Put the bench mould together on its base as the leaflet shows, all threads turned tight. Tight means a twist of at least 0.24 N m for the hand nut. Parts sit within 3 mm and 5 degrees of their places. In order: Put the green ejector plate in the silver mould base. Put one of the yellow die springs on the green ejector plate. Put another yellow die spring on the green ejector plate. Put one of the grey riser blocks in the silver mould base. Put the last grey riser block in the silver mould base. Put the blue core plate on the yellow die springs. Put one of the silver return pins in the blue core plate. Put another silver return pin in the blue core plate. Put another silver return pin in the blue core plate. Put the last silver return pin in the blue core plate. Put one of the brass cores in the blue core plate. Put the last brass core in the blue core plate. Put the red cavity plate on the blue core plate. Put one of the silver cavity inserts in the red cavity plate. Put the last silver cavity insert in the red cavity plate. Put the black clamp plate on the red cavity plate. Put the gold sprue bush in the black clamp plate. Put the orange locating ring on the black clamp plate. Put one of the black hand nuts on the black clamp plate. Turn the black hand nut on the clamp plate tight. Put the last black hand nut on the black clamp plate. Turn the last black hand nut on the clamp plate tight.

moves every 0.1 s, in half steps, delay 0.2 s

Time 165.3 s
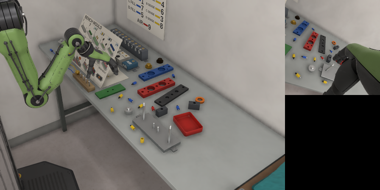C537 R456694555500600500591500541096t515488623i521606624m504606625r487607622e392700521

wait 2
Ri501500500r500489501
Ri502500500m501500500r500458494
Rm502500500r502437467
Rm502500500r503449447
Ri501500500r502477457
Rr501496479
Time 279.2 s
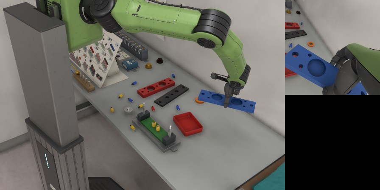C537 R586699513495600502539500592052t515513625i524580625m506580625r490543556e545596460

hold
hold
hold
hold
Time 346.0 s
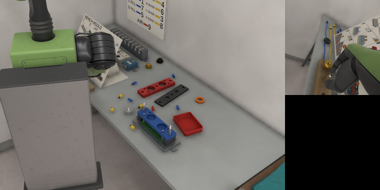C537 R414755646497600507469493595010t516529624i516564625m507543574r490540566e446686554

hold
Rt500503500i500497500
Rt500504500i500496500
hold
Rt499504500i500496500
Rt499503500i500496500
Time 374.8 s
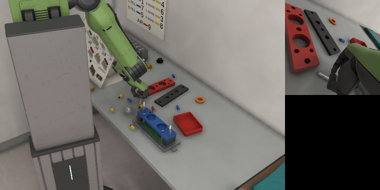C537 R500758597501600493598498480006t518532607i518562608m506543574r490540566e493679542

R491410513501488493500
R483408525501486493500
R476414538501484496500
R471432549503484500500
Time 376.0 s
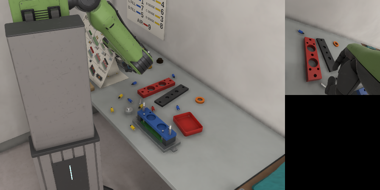C537 R491731612504600496600496498009t517530606i518563608m506543574r490540566e498676550

B481500481
B473501473
R505498488 B476501475
B487500488
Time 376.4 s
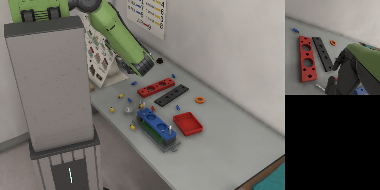C537 R498731603504600495600495493009t517530606i518563608m506543574r490540566e502675540

R495500506500500500500
hold
hold
hold
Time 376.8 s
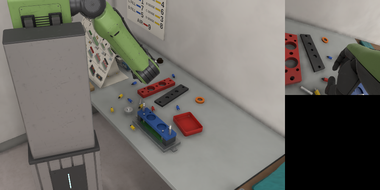C537 R501731597504600496599496491009t517530606i518563608m506543574r490540566e504675534

hold
R501500496
hold
hold
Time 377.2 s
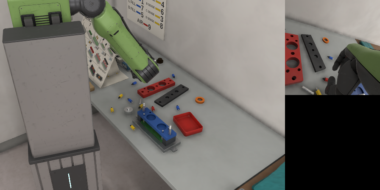C537 R501731596504600496599496491009t517530606i518563608m506543574r490540566e504675535

hold
hold
R500506497e500508500
R500520500e500522500
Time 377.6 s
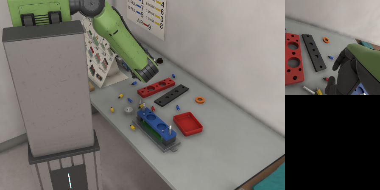C537 R501731597504600496599496491009t517530606i518563608m506543574r490540566e504675535

R499536502e500534500
R499548502e498542499
R500556500e496546499
R498552499e498546499
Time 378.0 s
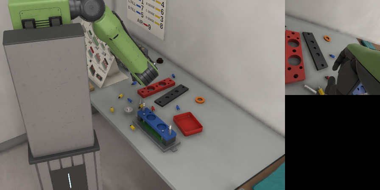C537 R501739597504600496599496491009t517530606i518563608m506543574r490540566e504682534

R497546500e498544499
R497544500e500544500
R499544502e500544500
R500544500e500544500
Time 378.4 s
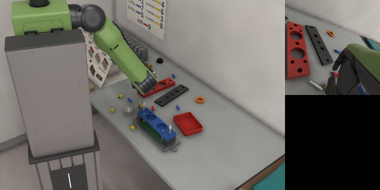C537 R501750597503600496599497491009t517530606i518563608m506543574r490540566e503693534

R498544499e500544500
R498540499e500542500
R497530500e503540503
R499516502e502524501
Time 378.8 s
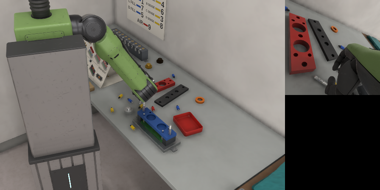C537 R501759597503600496599496491009t517530606i518563608m506543574r490540566e504702534

hold
hold
hold
hold
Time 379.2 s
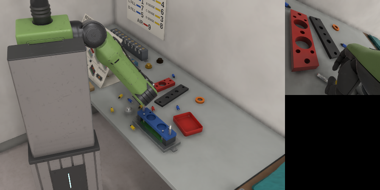C537 R501761597504600496599496491009t517530606i518563608m506543574r490540566e504705535

R501514498503500503500
R501526498507500503500
R501530496507502503500
R500528497505502504500
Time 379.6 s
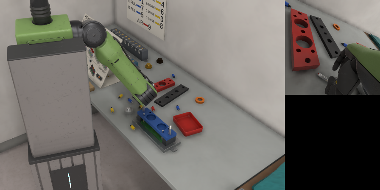C537 R501764597502600498600498491009t517530606i518563608m506543574r490540566e504705533

R500524500497500503500
R499520502493500502500
R499516502492500501500
R499512502492500501500
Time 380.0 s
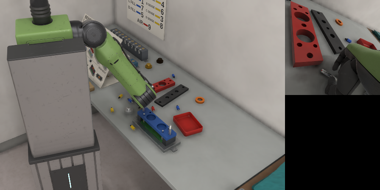C537 R501769597500600497599500490009t517530606i518563608m506543574r490540566e502707533

R499510502
Rt500505500i500496501
hold
hold
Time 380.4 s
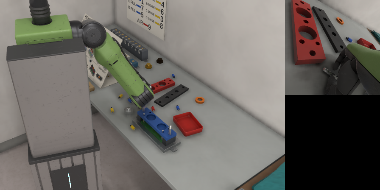C537 R501770597500600494599500490006t517532606i518562607m506543574r490540566e501708534

Ri500496501
hold
Rt500501500
Rt500502500i500497501
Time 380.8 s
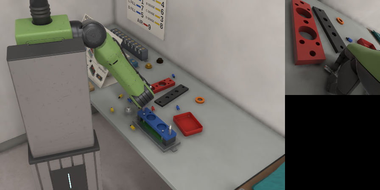C537 R501770597500600494599500490001t517535606i518559606m506543574r490540566e501708535

Rt500502501
Rt500502501i500497502
Rt500502501i500497502
Rt501498500i500501501
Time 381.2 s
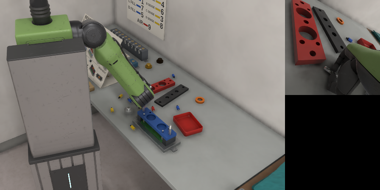C537 R501770597500600494599500490000t517537606i519557607m506543574r490540566e501708535

Rt500500499i500499500m500500499r500500499
Rt501501498i501498499m500500497r500500497
Ri500498500
Rm500500497r500500497
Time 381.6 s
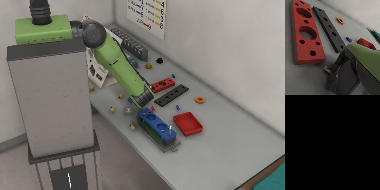C537 R501770597500600494599500490000t518537605i519557606m506543572r490540564e501708534

Rm500500497r500500497
Rm500500497
Rm500500497r500500497
Rm500500497r500501497
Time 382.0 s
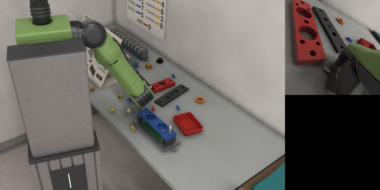C537 R501770597500600494599500490000t518537605i519557605m506544569r490540561e501708534

R498504499502500501500m500500497
R500496497506500499500
R500490497508500499500t500502500m500501498r500501499
R500484497510500500500i500498500
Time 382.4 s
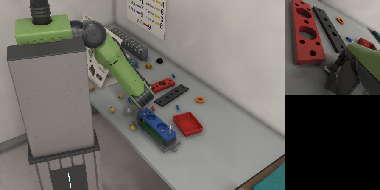C537 R501769597500600497599500490000t518537605i519556607m506544565r490541558e501707534

R500482497508498499500r500501499
R498482499508500499500t500502499i501497499r500501499
R498482499508500499500t500503499
R500482497508500499500
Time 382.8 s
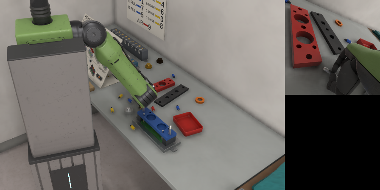C537 R501766597500600503599500490000t518537605i519556607m506545564r490542557e504705531

R500486500506500499500
R500494500503500500500i500497498
hold
hold
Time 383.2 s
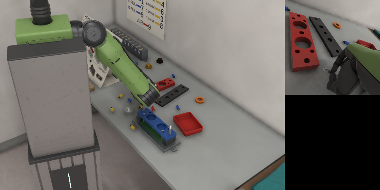C537 R501763597501600508599500490000t518538606i519556607m506545564r490543557e506703530

R495492509506494502500
R492482519513486503500
R489472527517480504500
R482468532521476506500
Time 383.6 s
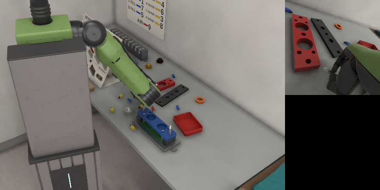C537 R500761600499599514600502497000t518538606i519556607m506545564r490543557e508702529

R477468535522474508500
R475470534521472509500
R474472535522472510500
R474476535522472510500
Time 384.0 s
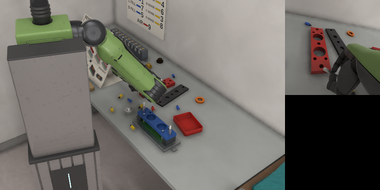C537 R494754608488595528598507518000t518538606i519556607m506545564r490543557e515695529

R477480535521472512500
R478484536520470514500
R480488535519470515500
R481490533516470515500
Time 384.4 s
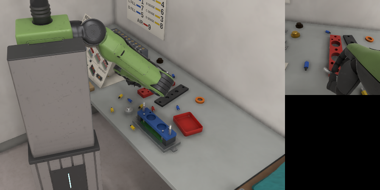C537 R489749616472588538591511540000t518538606i519556607m506545564r490543557e522687531

R482490532516472515500
R484492533515470517500
R483490530513470518500
R483488527511470519500
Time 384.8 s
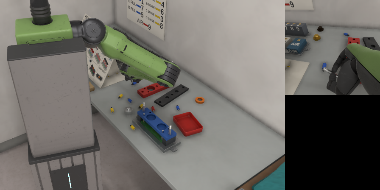C537 R484747623453579539578516561000t518538606i519556607m506545564r490543557e528678535

R483488525511470519500
R484486520508470519500
R482482516508470519500
R484480513506468521500
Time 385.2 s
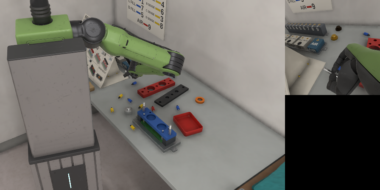C537 R480744627436570532562521576000t518538606i519556607m506545564r490543557e531669541

R487478510506468521500
R488476506506470521500t500502500i501496498
R490472502506470521500
R493468499506470521500
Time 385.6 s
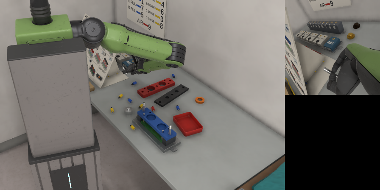C537 R476738629419556517536525590000t518538606i519556607m506545564r490543557e533663546

R495464496508470522500
R498462493508470522500
R500458490509472520500
R502454488511472522500
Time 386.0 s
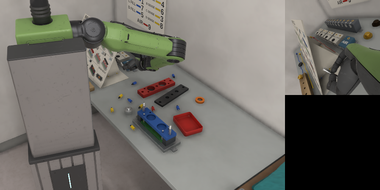C537 R475730627409542500510523597000t518537606i519556607m506545564r490543557e533660549

R501452486512472523500
R503450484512472523500
R502446481511472524500
R501444480512472523500
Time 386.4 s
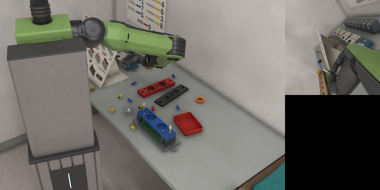C537 R476720624405529486490516598000t518537606i519556607m506545564r490543557e533660551

R502446478511474522500
R504450480511476519500
R503460484509480515500
R502470488507486511500
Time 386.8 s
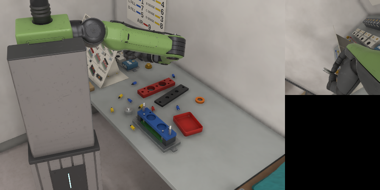C537 R477707619406515468468503595000t518537606i519556607m506545564r490543557e533659553

R501484493502492507500
hold
hold
R498500499
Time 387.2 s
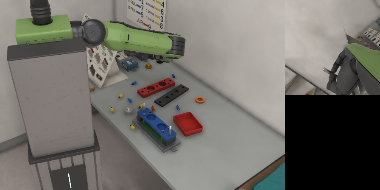C537 R477704617408512463463500593000t518537606i519556607m506545564r490543557e533660554

hold
hold
hold
R497500500
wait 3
B496500497
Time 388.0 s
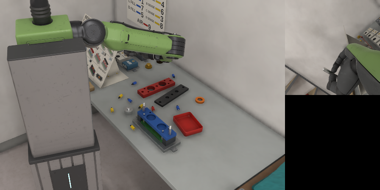C537 R476704617408512464463500593000t518537606i519556607m506545564r490543557e533660554

B486500490
B472501478
B458501466
R507496488 B449502459
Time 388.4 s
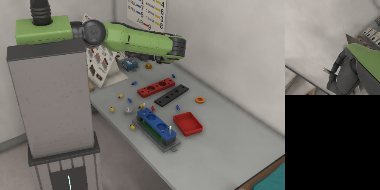C537 R483704608406512467467501594000t518537606i519556607m506545564r490543557e536660545

B443503455
B443503456
B446502460
R496500502 B454502466
